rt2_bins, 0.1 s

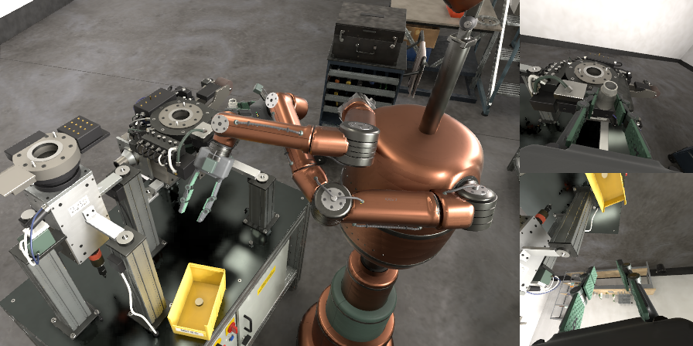R 676 -179 592, 61 25 -75, -60 76 -24, 48. L 371 -505 647, 35 -84 -41, -92 -38 0, 36. Camera 894 564 1457, -37 -62 -69, -87 50 1

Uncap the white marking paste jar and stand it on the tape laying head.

0 128 128 128 128 128 128 167 130 122 124 128 128 128 205
